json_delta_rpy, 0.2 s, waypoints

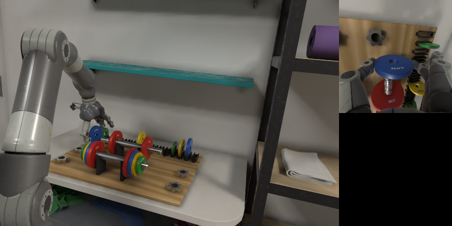R 641 236 101, 30 2 -96, 95 7 30, 92, tips 0 -63 176, 30 102 174, 0 52 178, -30 101 174. Base. Camera -299 -486 522, 91 34 -24, 37 -92 9

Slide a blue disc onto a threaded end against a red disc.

{"arm": {"position": {"x": -10.8, "y": -24.3, "z": -2.3}, "rotation": {"roll": -0.5, "pitch": 2.7, "yaw": 0.0}, "grip": 0.51, "thumb": {"thumb_x": 0.0, "thumb_y": 36.8, "thumb_z": -4.7}, "index": {"index_x": 0.0, "index_y": 6.7, "index_z": -4.9}, "middle": {"middle_x": 0.0, "middle_y": -51.2, "middle_z": -15.0}, "ring": {"ring_x": 0.0, "ring_y": -0.6, "ring_z": 0.3}}}
